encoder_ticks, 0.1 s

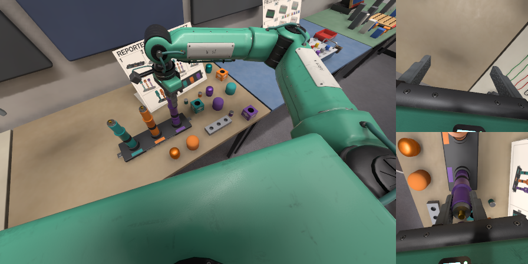R joints 89 24 -84 108 -89 95 -29, 503 -31 174, -1 0 -100, 92 39 -1, 29. L joints 99 80 -76 113 -78 111 -107, 447 460 297, -1 0 -100, -60 80 1, 110. Torso joints 592. Base. Camera 117 -18 567, 48 -15 -86, -30 -95 0
3064,2325,1088,3280,1038,3131,1718,29,3178,2961,1189,3338,1155,3316,827,110,592,0,0,2048

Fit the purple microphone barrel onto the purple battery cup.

3060,2328,1083,3286,1029,3127,2019,19,3178,2959,1189,3336,1155,3318,827,110,592,0,0,2048
